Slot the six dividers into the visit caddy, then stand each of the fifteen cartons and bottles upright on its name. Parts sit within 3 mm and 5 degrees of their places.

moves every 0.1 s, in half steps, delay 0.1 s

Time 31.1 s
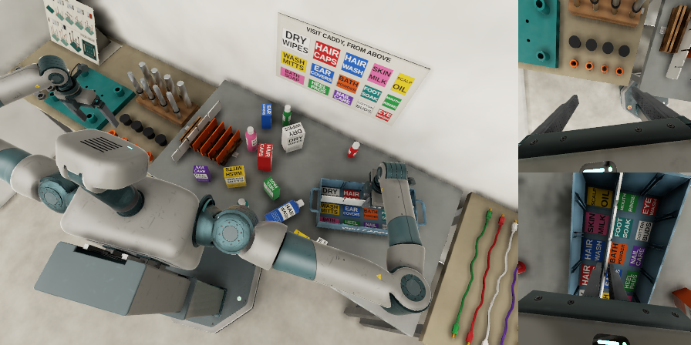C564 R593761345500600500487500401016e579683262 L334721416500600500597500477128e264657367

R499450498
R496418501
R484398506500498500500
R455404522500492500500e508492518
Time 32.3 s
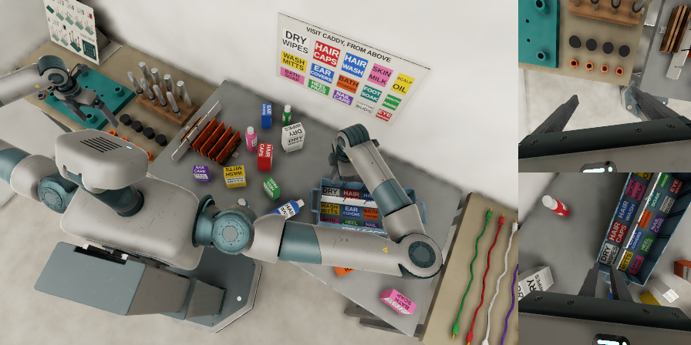C564 R554735365501600500514500401026e585668289 L334721416500600500597500477128e264657368

R352476572501472502500e490416656
R350476572501472502500
R352476572501472502500
R352476572499472504500e448432673
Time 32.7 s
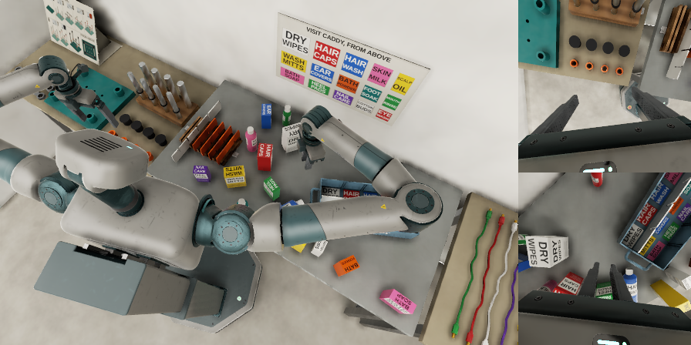C564 R528731378501600500530500405026e582653317 L333721416500600500597500477128e264657367

R352478572499472504500e435436669
R352478572501472502500e422440664
R352478572501472502500e409450659
R352478572501472502500e400458650
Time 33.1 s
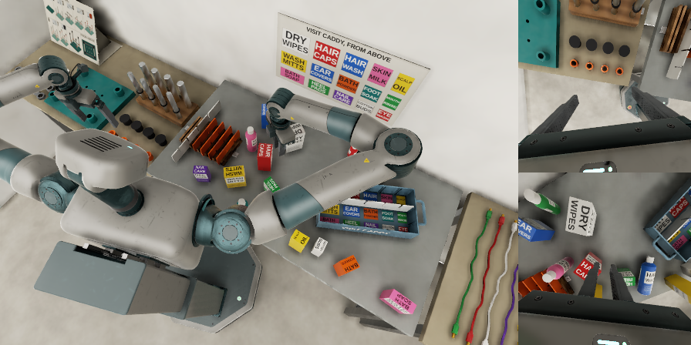C564 R503727390501600500546499411026e569642346 L333721416500600500597500477128e264657367

R352484572501472502500e392468642
R352500570501472502500e383484636
R354518571501472502500e379502628
R356534571501472502500e377518622
